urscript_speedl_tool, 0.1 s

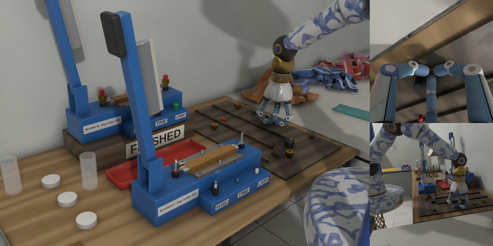R 306 521 1101, -1 100 -1, -33 -1 -94, 10, tips 0 -13 132, 11 6 132, -11 6 133. Base. Camera 528, 1 43 90, 100 -3 0

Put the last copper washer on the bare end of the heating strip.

speedl(in_tool([0.000, 0.000, 0.000, 0.00, 0.00, 0.00]), a=5)
rq_move(255)
set_thumb([0.000, 0.000, 0.000])
set_index([0.000, 0.000, 0.000])
set_middle([0.000, 0.000, 0.000])
set_base([0.000, 0.000, 0.00])
